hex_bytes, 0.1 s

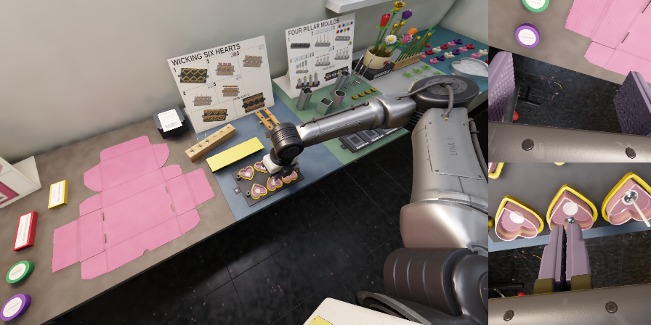R 109 534 291, 0 100 0, 89 0 46, 1. L -603 357 49, 0 100 0, 79 0 61, 94. Camera 1400, 0 85 53, 100 0 0

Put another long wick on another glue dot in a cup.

800800800800800800F8B800800800800800800000
